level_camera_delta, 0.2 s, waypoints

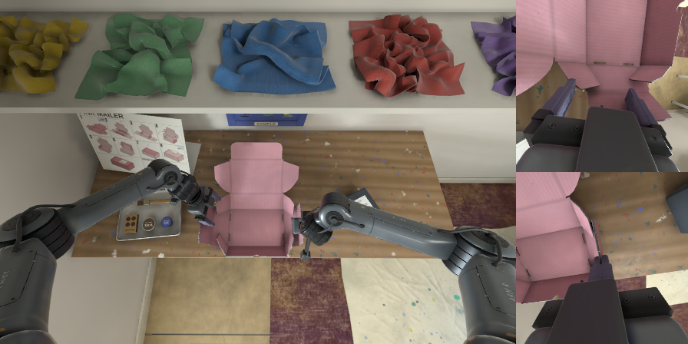R 159 805 111, 0 98 21, 100 0 0, 2. L -174 843 165, 32 93 -18, -15 -14 -98, 94. Base. Camera 937, 0 93 36, 100 0 0

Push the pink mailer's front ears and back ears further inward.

R500500500500500500499 L504498488500500500500 B500500500
